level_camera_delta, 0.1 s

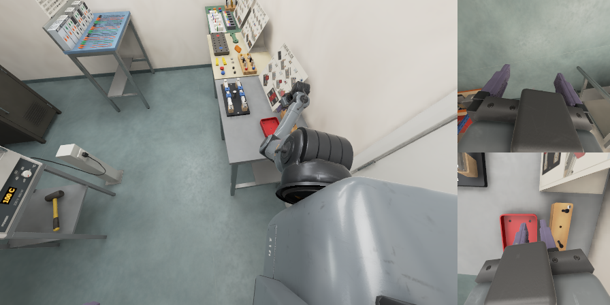R 331 700 717, -13 94 32, 93 0 37, 27. L -469 705 -243, 0 100 0, 22 0 98, 94. Base. Head -77 60. Camera 1673, 0 87 50, 100 0 0

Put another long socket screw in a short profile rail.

R542499479500495500500 L500500500 E500500
